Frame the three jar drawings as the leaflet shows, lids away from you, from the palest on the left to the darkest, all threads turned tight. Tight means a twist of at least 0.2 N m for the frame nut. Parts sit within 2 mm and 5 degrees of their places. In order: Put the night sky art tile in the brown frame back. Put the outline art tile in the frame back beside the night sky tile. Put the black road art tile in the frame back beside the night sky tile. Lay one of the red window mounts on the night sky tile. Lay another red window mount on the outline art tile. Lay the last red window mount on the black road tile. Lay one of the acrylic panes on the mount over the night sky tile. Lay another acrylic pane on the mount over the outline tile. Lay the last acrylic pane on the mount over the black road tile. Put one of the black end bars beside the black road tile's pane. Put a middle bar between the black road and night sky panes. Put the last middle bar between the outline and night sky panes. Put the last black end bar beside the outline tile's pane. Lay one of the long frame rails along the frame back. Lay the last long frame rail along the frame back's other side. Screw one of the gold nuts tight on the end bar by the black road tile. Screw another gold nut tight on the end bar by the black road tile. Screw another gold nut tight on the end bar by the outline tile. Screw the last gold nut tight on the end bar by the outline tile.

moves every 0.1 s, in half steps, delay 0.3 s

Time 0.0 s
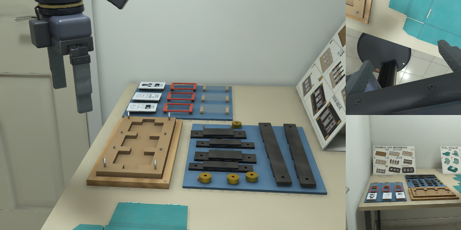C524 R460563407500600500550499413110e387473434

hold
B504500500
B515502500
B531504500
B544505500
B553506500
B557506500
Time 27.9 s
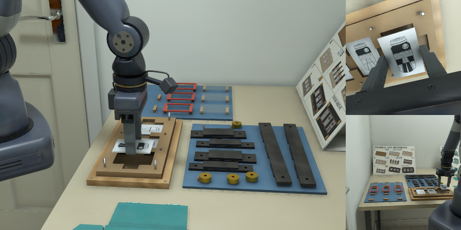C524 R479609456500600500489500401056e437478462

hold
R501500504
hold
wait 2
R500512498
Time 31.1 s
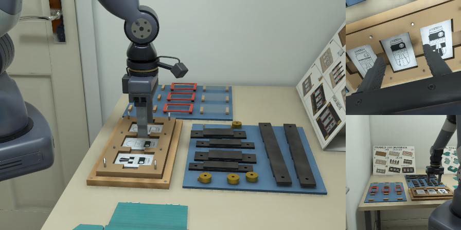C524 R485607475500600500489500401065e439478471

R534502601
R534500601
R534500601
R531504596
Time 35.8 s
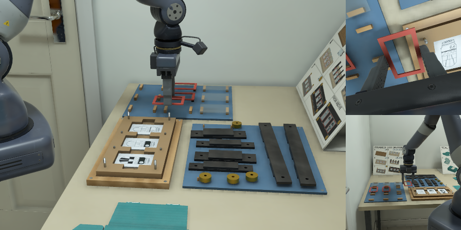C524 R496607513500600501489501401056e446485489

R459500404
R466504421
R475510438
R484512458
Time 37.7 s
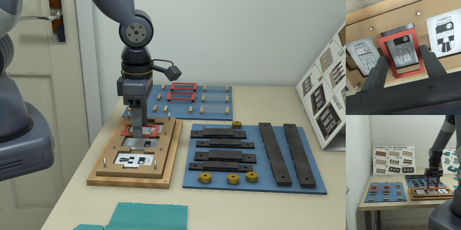C524 R481610476500600500489500401056e439478472

R500520500
R500510498
R498506498
R498506500
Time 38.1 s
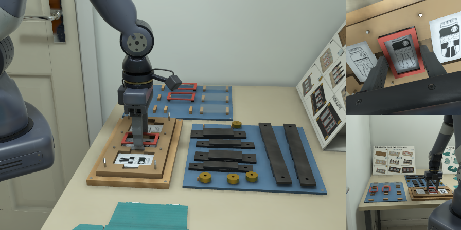C524 R481616476500600500489500401056e444481472

R500504500
hold
hold
hold
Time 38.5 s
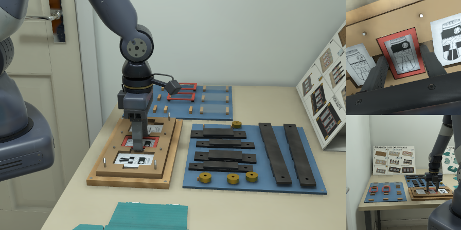C524 R481618476500600500489500401056e446482472

R500500500500500500509
hold
hold
hold
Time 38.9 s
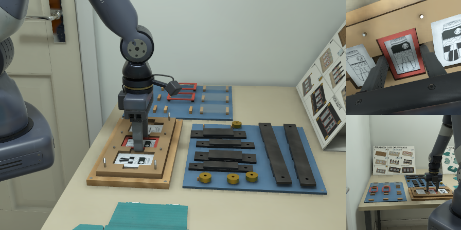C524 R481618476500600500489500401057e447482472

R498494500
R498482500
R501468506
R505452517
R512454540
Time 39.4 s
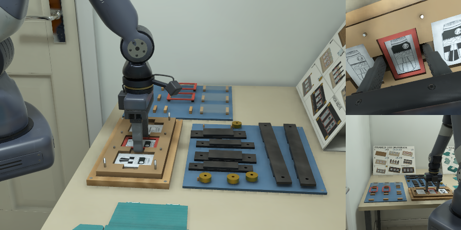C524 R481617476500600500489500401065e445482472

R518470570
R524486591
R528496599
R528500602
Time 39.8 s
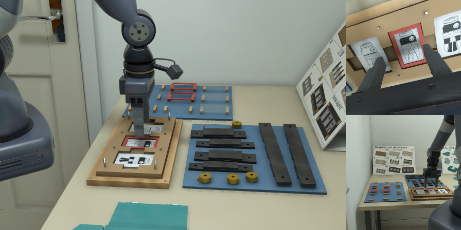C524 R482609480500600500489500401065e439479474

R529500604
R528500602
R529500604
R528500602
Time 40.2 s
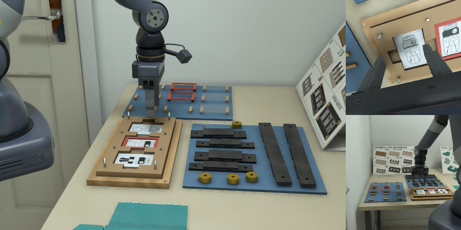C524 R488607501500600500489500401065e441481484

R528500602
R528500600
R528500600
R528500602
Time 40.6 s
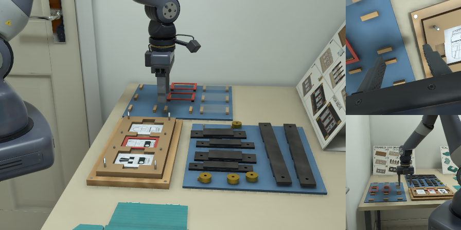C524 R495607527500600500489500401065e447488498

R528500602
R528500600
R527502597
R523506587
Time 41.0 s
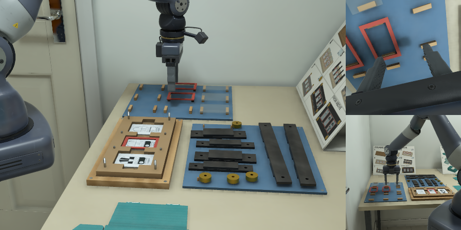C524 R501607549500600500489500401065e451497510

R517512568
R513514544
R507516523
R502512510
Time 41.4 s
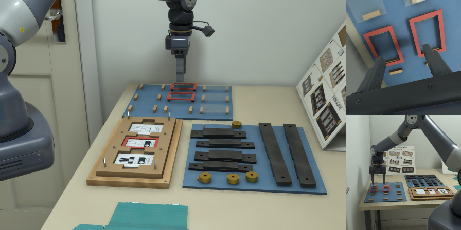C524 R506608568499600500489500401065e454506518

hold
hold
hold
hold
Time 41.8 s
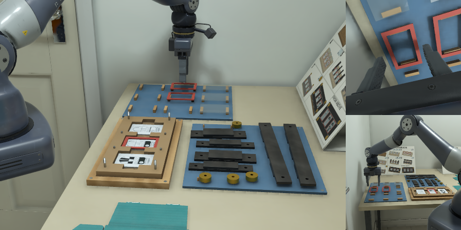C524 R508611575500600500489500401065e456512522

hold
R499498496
hold
R499498496
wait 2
R500506498
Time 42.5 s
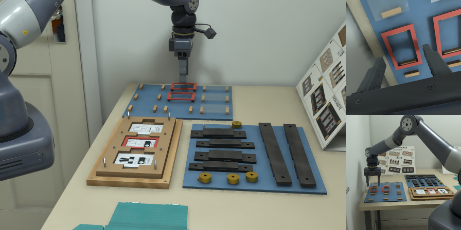C524 R508611574500600500489500401065e456512522

R498516498
R498524498
R498526498
R500520498
R500510498
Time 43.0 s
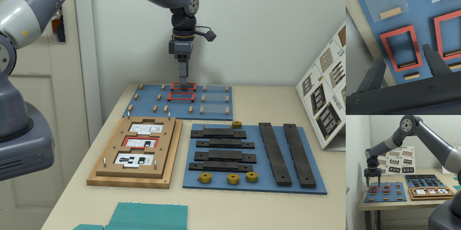C524 R508615574500600500489500401065e456513523

R500504498
hold
hold
hold
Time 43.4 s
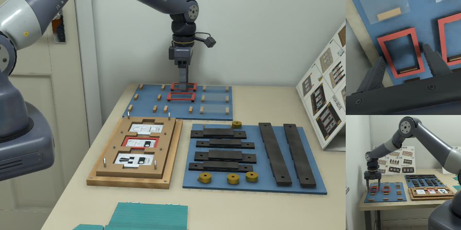C524 R508618574500600500489500401065e457515523

R500498498500500500489
hold
hold
hold
hold
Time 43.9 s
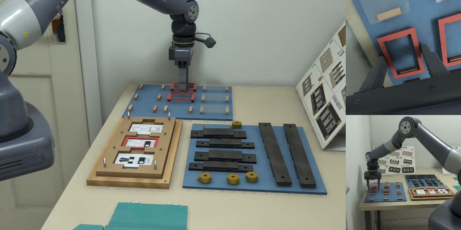C524 R508618574500600500489500401056e457515523

hold
R500490498
R500480498
R496464489
R491448475
R484448452
R475464423
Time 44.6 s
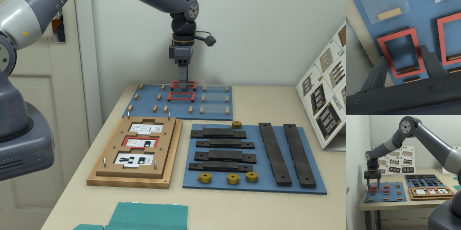C524 R508616574500600500489500401056e456513522

R470482402
R467492392
R467498394
R465498393
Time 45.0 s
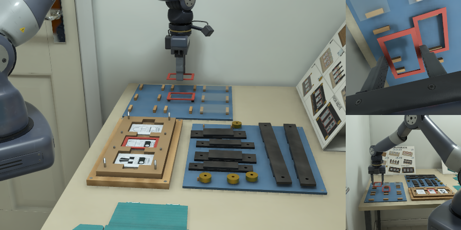C524 R504607562500600500489500401056e451499513

R465498393
R465498393
R467498392
R467498396
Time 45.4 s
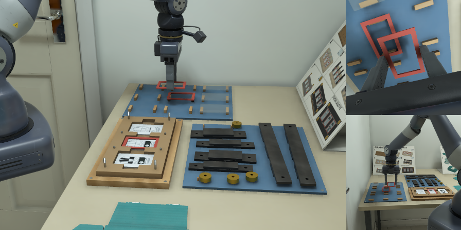C524 R496607539500600501489501401056e447489501

R467498396
R467500396
R470504408
R475506427
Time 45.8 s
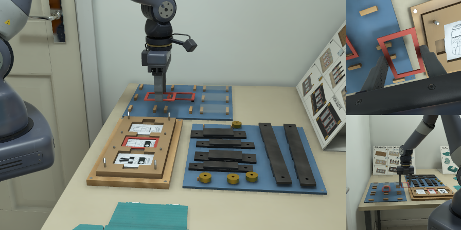C524 R490607519500600501489501401056e443484492

R483510446
R489512467
R495510487
R499504496
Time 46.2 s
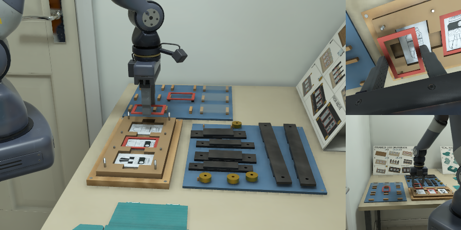C524 R484607499500600501489501401056e439480482

hold
hold
hold
hold
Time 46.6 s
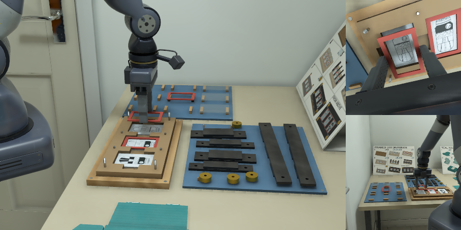C524 R483609495500600500489500401056e440480481

R500500500
hold
R500500500
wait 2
R498512500
R498524500
R500530498
R500528498
R500520498
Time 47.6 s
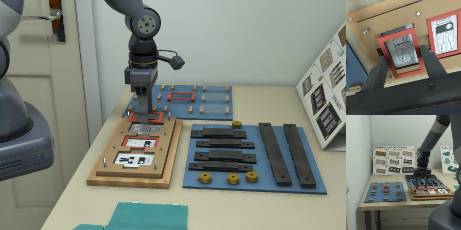C524 R483611495500600500489500401056e441480481

R498512500
R500506500
R500506498
hold
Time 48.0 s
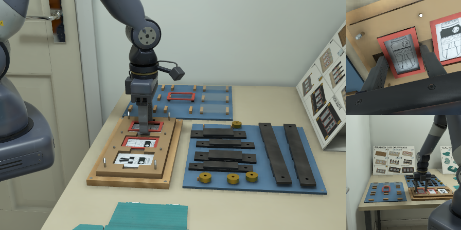C524 R483616495500600500489500401056e446483483

hold
hold
R498500500500500500509
hold
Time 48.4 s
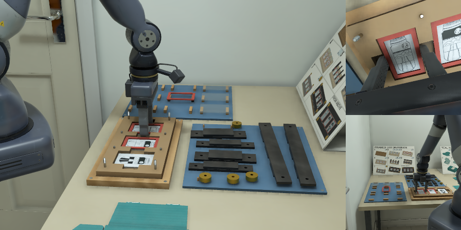C524 R483618495500600500489500401056e447484483

hold
hold
R500492498
R500484498
R503470504
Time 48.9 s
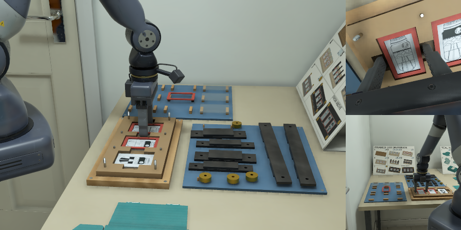C524 R483618495500600500489500401065e447484483

R507454513
R513454534
R524468560
R532482581
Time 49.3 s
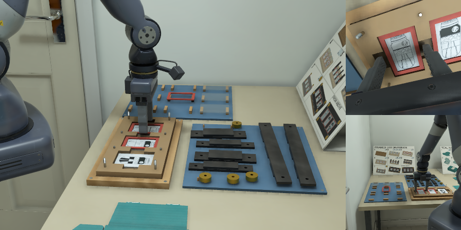C524 R483613496500600500489500401065e442481482

R536494591
R537500593
R537500595
R537500595
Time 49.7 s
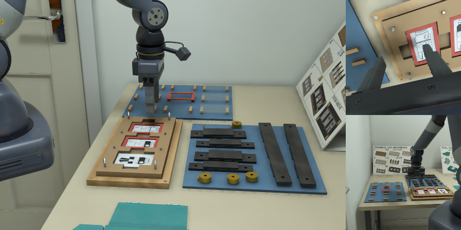C524 R488607510500600500489500401065e443483489

R537500593
R536502591
R534504587
R529508574
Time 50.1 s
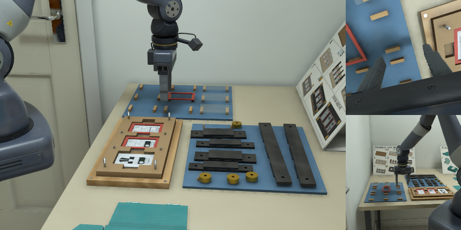C524 R496607528500600500489500401065e447488497

R524512560
R516514540
R508514519
R501510506
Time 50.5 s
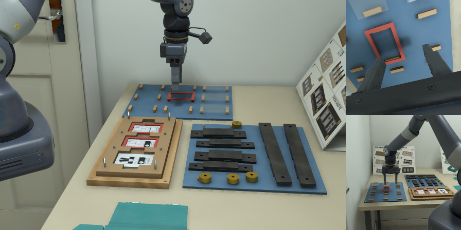C524 R503609548499600500489500401065e453498509

R500504500
R500500498
hold
hold
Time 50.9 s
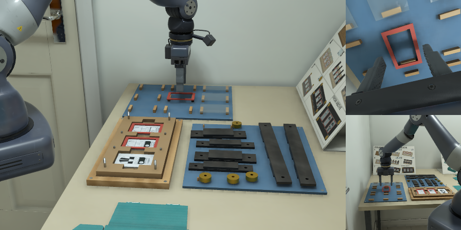C524 R505611553500600500489500401065e454501511

hold
hold
R497498496
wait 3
R500506498
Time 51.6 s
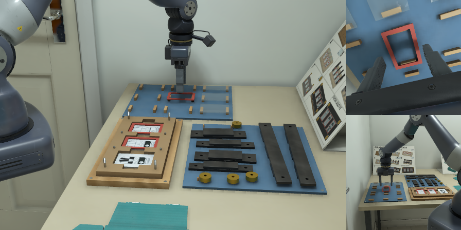C524 R505612552500600500489500401065e454501511

R500516498
R500524498
R500528498
R498520498
R498510498
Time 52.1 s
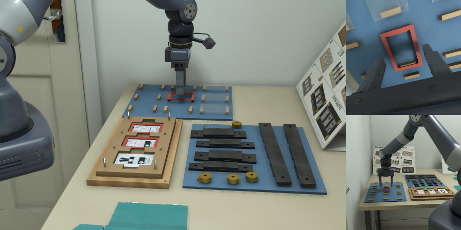C524 R505614552500600500489500401065e455501511

R500502498
R500500498
hold
hold
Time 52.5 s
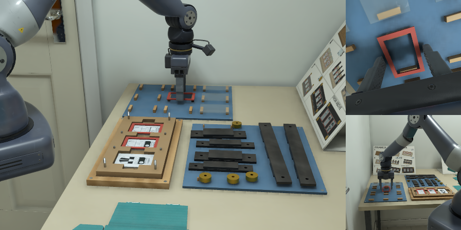C524 R505618552500600500489500401065e456504513

R500498498500500500489
hold
hold
R498498498
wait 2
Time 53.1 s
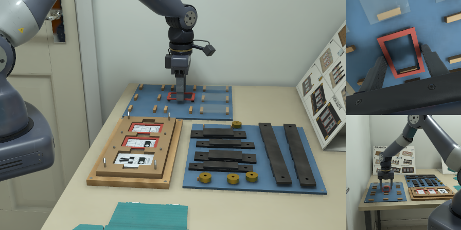C524 R505618552500600500489500401056e456504513

R500492498
R500482498
R498466492
R494450481
R488450458
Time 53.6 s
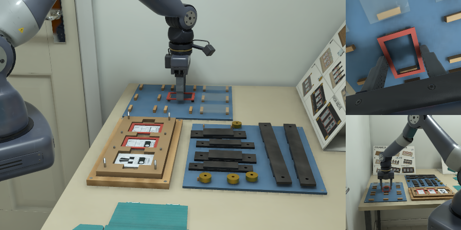C524 R505618552500600500489500401056e456504512

R480464431
R474480409
R470490400
R470496398
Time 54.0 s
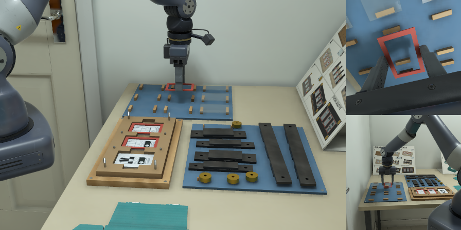C524 R504609548500600500489500401056e453497508

R472498398
R472498398
R470498398
R470500400
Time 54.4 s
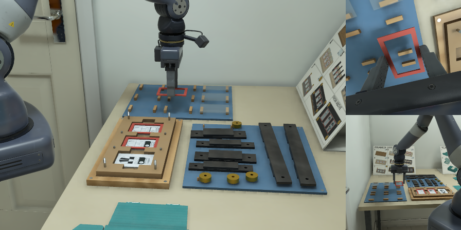C524 R498606528500600500489500401056e448488496

R472500398
R472498398
R470498400
R470498400
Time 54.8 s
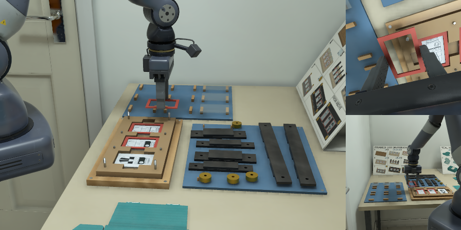C524 R492606506500600500489500401056e443482485

R469500396
R472500401
R473500405
R477504417
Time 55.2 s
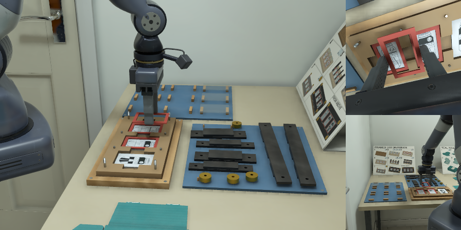C524 R486606484500600500489500401056e439479475

R483508432
R486510452
R492512471
R498510488
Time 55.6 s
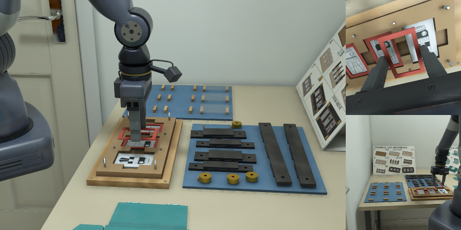C524 R480607462500600500489500401056e436477465

hold
hold
hold
hold
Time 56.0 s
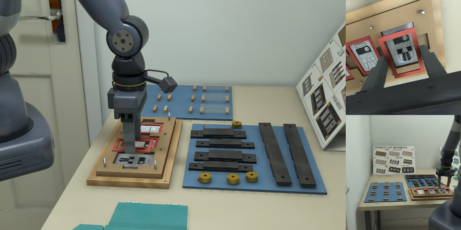C524 R478609456500600500489500401056e437478463

hold
R500500502
hold
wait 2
R500512498
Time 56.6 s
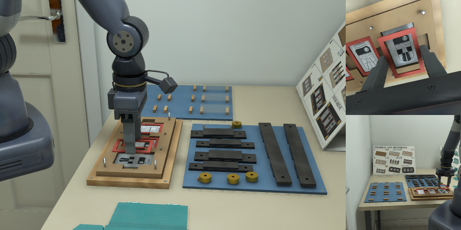C524 R478609456500600500489500401056e437478463

R500526498
R500530500
R498528500
R498520500
R500512498
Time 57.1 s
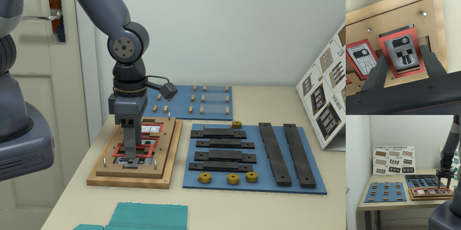C524 R478613456500600500489500401056e440479462

R500508500
R500508500
hold
hold
